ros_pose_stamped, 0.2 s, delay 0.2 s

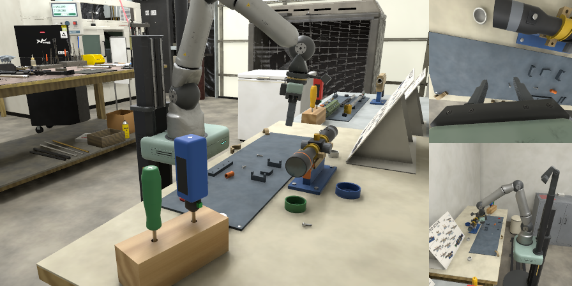R 451 1 119, -9 -7 -99, 26 -96 5, 57. Base. Camera 791 -1048 378, -49 82 -30, 86 51 -2
pose: {position: {x: 0.4510, y: 0.0005, z: 0.1192}, orientation: {x: 0.990, y: 0.130, z: -0.051, w: 0.030}}
gripper: {position: 0.0570}
base: {forward: 0.0000, left: 0.0000, turn_left: 0.000}

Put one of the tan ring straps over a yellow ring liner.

pose: {position: {x: 0.3878, y: 0.0912, z: 0.0988}, orientation: {x: 0.979, y: 0.194, z: -0.038, w: 0.043}}
gripper: {position: 0.0759}
